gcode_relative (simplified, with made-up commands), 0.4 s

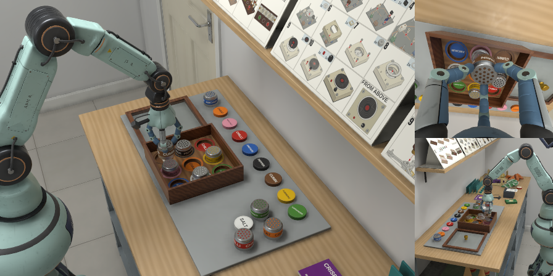R 455 54 1007, 0 0 -100, 35 94 0, 43, tips 0 -29 146, 26 15 146, -26 15 146. Base. Camera 123 -1206 2052, 28 73 -62, 92 -39 -5

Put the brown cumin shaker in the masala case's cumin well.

G91 G1 X4.4 Y60.2 Z-12.5 A0.3 B-0.2 C4.5 S27.9
